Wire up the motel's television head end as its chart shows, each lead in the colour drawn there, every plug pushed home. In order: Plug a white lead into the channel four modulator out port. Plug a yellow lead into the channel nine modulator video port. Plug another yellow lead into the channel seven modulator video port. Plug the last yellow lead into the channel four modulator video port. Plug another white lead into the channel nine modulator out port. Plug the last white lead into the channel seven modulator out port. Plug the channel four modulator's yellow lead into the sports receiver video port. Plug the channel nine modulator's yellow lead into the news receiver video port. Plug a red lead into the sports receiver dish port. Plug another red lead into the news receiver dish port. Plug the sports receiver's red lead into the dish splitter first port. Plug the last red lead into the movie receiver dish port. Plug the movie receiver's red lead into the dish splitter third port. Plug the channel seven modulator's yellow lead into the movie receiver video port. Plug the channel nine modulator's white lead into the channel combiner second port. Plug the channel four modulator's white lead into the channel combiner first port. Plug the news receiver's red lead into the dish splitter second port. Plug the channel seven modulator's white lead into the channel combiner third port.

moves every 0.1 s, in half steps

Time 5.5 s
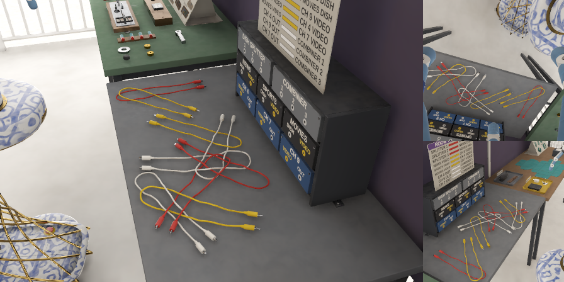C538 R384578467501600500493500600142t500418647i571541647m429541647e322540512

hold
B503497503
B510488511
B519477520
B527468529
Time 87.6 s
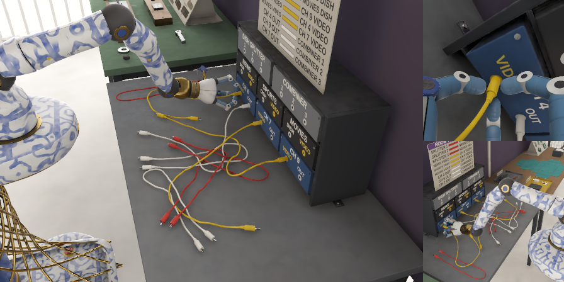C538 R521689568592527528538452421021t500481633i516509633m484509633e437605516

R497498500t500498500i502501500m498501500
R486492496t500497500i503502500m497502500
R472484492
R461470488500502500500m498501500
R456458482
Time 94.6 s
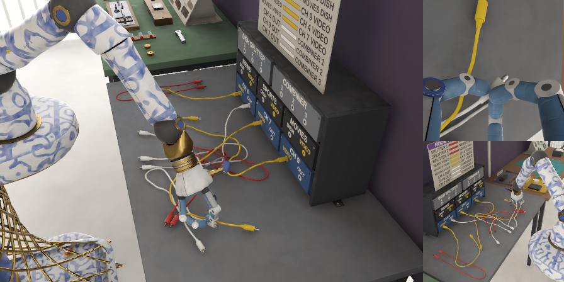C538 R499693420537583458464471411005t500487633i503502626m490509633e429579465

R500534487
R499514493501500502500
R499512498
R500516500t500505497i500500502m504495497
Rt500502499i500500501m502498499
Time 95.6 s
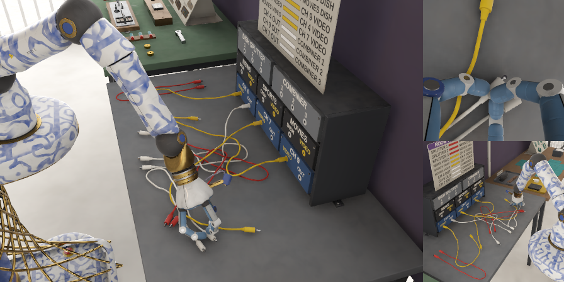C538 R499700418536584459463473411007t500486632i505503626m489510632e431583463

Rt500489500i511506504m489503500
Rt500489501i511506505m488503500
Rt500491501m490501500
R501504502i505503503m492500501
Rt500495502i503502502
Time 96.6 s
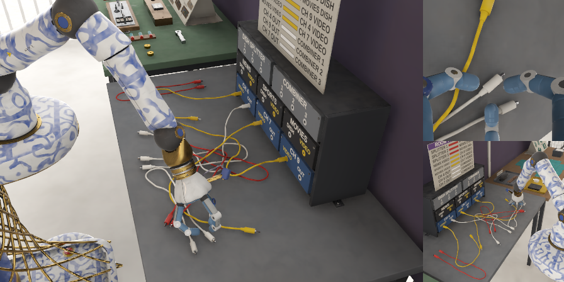C538 R497695419536584459463473411035t500473633i519511632m475512633e429579464

R477466522t500504499m506499499
R478476521t500504499
R486488512
hold
Rm501500500
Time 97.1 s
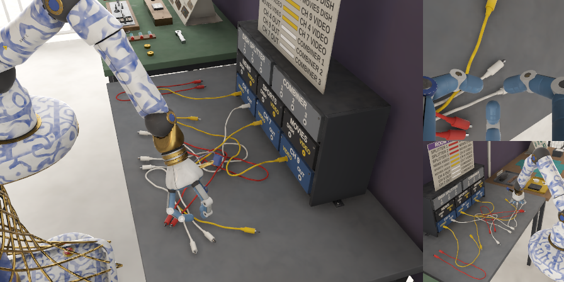C538 R493689423536584459463472411028t500478633i519511632m480511632e425573467

hold
R502502499
R508510491503502500500
R516520482503504500500
R520528478503504503500
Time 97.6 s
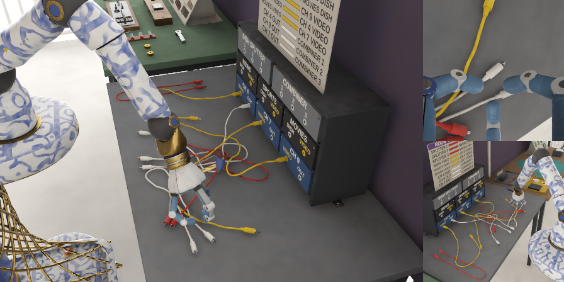C538 R495692421535584459462473412028t500478632i519511632m481511632e426576464

R520532478503504503500
R517532480
R513528487
R508522494502500499500
R502518496
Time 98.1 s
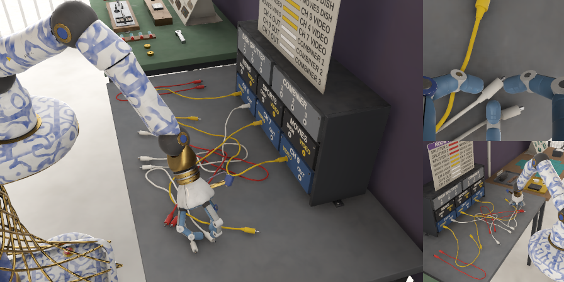C538 R499699417533586460460474412027t500479632i519511632m481511632e430584458

R500512497500500500500
Rt500504501i496498500m503498501
R500512497t500504501
Rt500504501i496498500
Rt500505500i496497500m503497500
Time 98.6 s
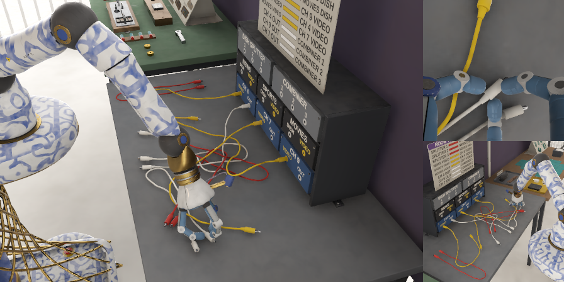C538 R499700418533586461460475412021t500482633i515509632m485511633e430584458

Ri496497500m503496500
Rt500504500i496497500m503496500
Rt500504500i496498500m503496500
Rt500504500i500501500m504497500
R502510496t500500499i499500500m500499500
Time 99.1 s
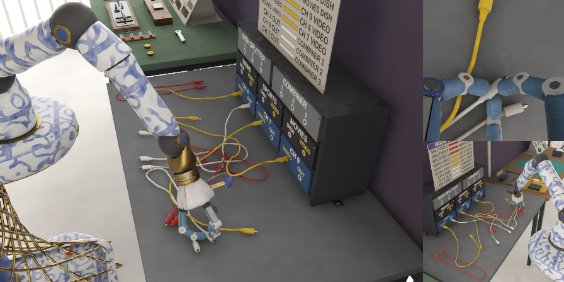C538 R499700417533586460460474412013t500486633i512507633m488508633e430584458

Rt500502498i495498497m504497497
Rt500504497i493496496m506495495
Rt500504498i493497497m505496496
Ri494497498m506495496
Rt500505497i495498498
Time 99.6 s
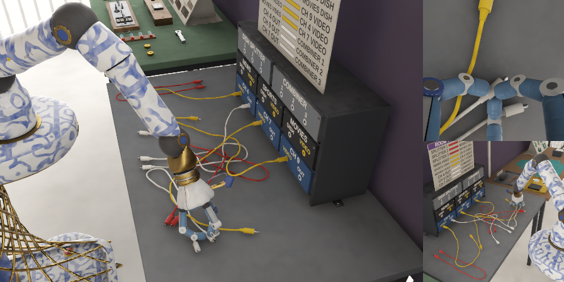C538 R499700417533586460460474412009t500486632i508505629m488508633e430584458

R502510496i495498498m507494495
hold
hold
hold
R502504496499500498500
R502490499496500495500
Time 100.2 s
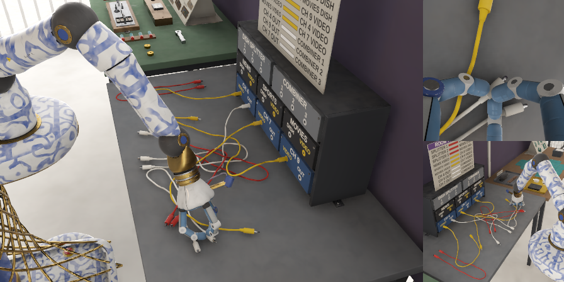C538 R499700417533585460460474412007t500486632i505503628m488508633e430584458

R503470503492498496500
R503452513490494498500i500499501
R502456514492494499500t500505498i501500502m505495496
R499478508
Rm505495496
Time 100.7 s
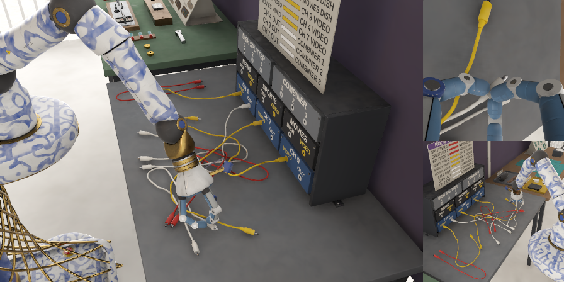C538 R499692419536582456462469413007t500486633i505503628m489509633e428578464

hold
hold
R501524492504504499500
R500544484507506499500
R498536486
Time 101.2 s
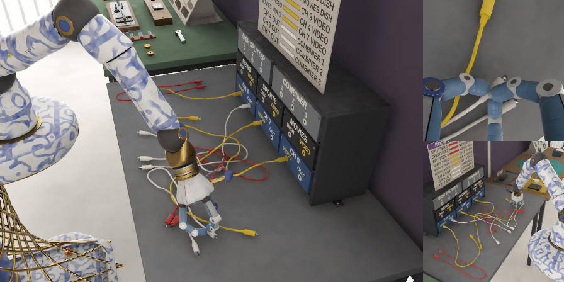C538 R499697417535584457460472413007t500486633i505503628m489509633e430581462

R499516493
R499510498
R500514500t500505497i500500501m506494496
R500510500t500502497i503502502m503496497
R500506500t500496499i509505503m497500498
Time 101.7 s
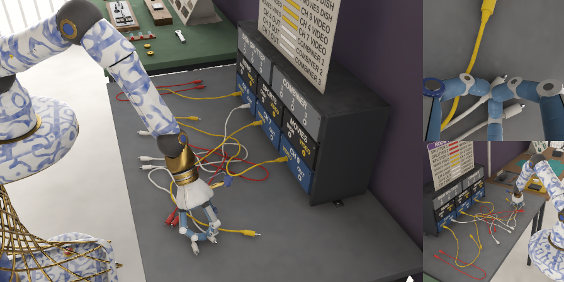C538 R499700417535584457460472413007t500487633i506504629m489509633e431584463

Rt500491500i513507504m492502499
Ri513507504m492502500
Rt500491501m492503501
Rt500492502i504502501m494502501
Rt500492502m495502501
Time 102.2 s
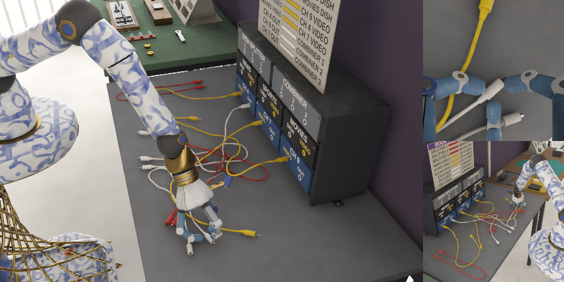C538 R499700416535584458460473413027t500480631i519511633m481512632e431584462

R501504504t500492503m496501501
R499492506
R496478511
R487466516500500500500m500499500
R478460521t500502500m502499500
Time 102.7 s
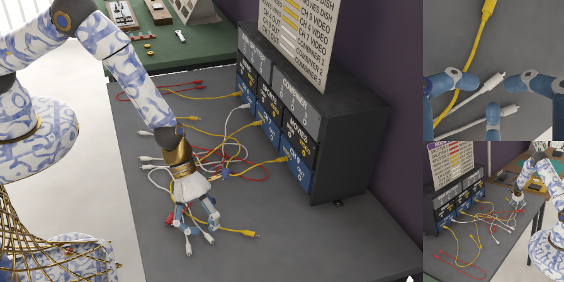C538 R497694419535584458460473413034t500473634i520511633m478512633e429580463

R477466522t500504499m503499500e481464524
R481476521t500505499e486474524
R487488513
R495496504
hold
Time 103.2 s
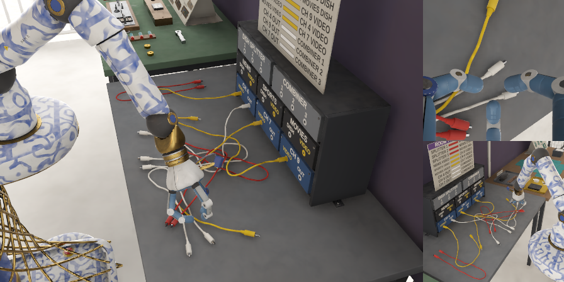C538 R493690422535584458460473413029t500478633i520511633m481511633e426574468

hold
R500488500
R500472500
R498458501
R500446500
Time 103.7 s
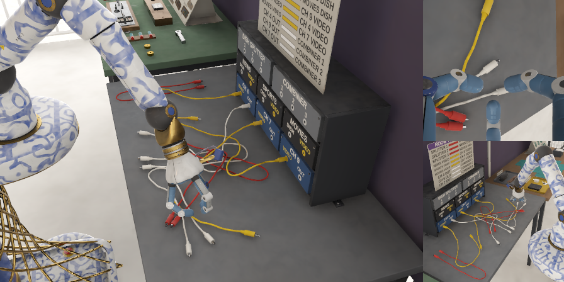C538 R493683423535584458460473413029t500478633i520511633m481511633e422570466

R500434500
R500426500
R500426500
R502434499
R503446500
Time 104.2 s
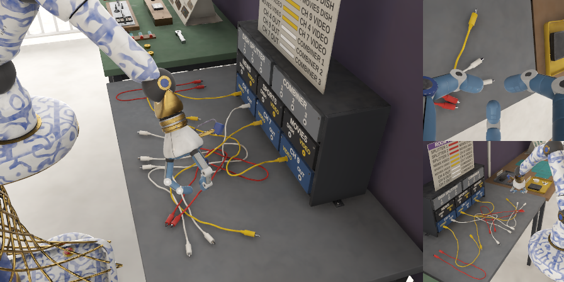C538 R493664422535583458460472413029t500478633i520511633m481511633e411561462

R501460502
R500478500
hold
hold
hold
B503500500
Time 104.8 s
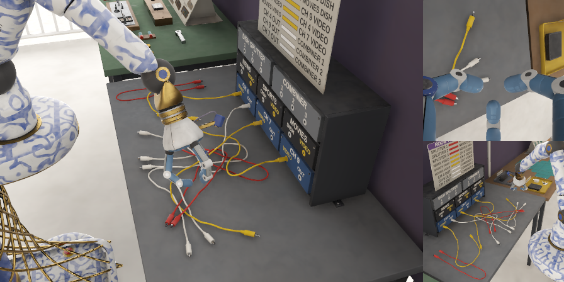C538 R493660422535584458460472413029t500478633i520511633m481511633e408559462

B511499500
B521499500
B525499500
B522500500
B513500500
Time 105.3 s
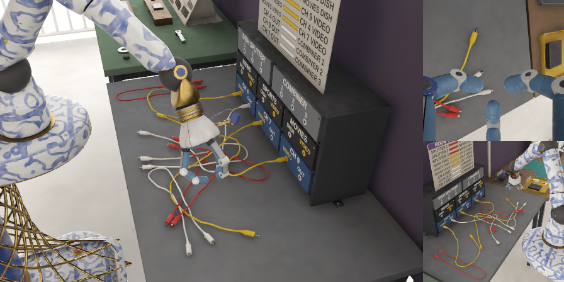C538 R503660425535584458460472413029t500478633i520511633m481511633e418559465

hold
hold
hold
hold
R492508496500504500500
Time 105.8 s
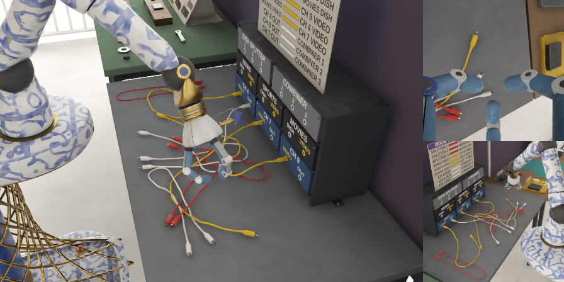C538 R504660425535584458460472413029t500478633i520511633m481511633e419559465

R481518493500508500500
R470528489500514500500
R462538485500520500500
R453548482500530500500
R448556478500538500500
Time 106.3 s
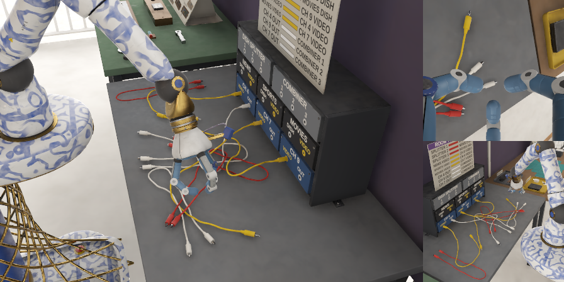C538 R495669422528584453446473420029t500478633i520511633m481511633e422560467

R452564477498540501500
R460568476498540501500
R469564479500532500500
R477554482500522500500
R484544487500512500500
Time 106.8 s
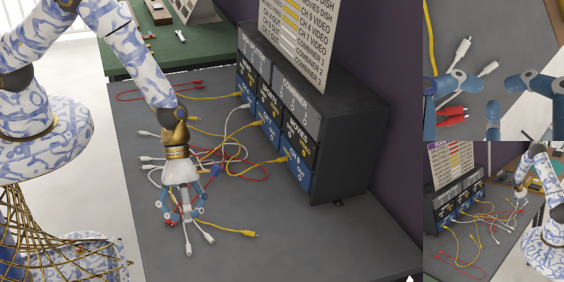C538 R484686416511584447424473441029t500478633i520511633m481511633e432570467

R489532491
R496518495
hold
R500500500
hold
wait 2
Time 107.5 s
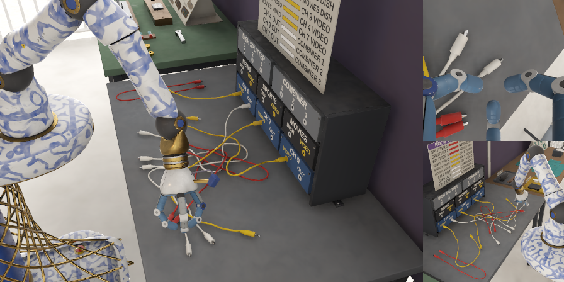C538 R483691414510584447423473443029t500478633i520511633m481511633e434572467

R505508488498502501500
R509518477498504501500
R512526474500506500500
R511528475500506500500
R509528480
